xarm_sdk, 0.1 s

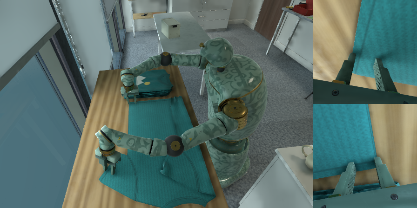R 681 -88 819, 0 0 -100, 99 14 0, 36. L 727 405 821, 11 24 -97, -91 41 0, 35. Base. Camera 456 806 1617, 5 -74 -68, -100 -3 -4
right.set_servo_cartesian([681.4, -87.7, 819.4, -179.9, 0.1, 98.1])
right.set_gripper_position(279)
left.set_servo_cartesian([727.3, 404.9, 820.6, 179.9, 15.2, -114.5])
left.set_gripper_position(272)
base.move(0.0, 0.0, 0.0)

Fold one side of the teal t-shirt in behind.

right.set_servo_cartesian([681.3, -88.1, 818.0, -179.9, 0.2, 98.0])
left.set_servo_cartesian([727.2, 404.6, 819.2, 179.9, 15.2, -114.5])
base.move(0.1, 0.0, 0.0)
